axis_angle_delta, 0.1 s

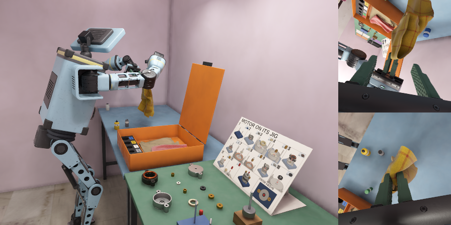R 522 18 354, -21 34 -92, 86 50 -1, 11. L 500 146 387, 5 -87 -49, 96 17 -21, 66. Base. Camera -284 -1569 642, 52 81 -28, 85 -53 5

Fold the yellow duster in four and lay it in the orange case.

right position: 0.0 0.0 0.0; rotation: 0.91 0.39 0.17 0.1; gripper: 0.6
left position: 1.3 -0.5 -0.5; rotation: -0.16 0.50 -0.85 7.0
base: 0.0 0.0 0.0
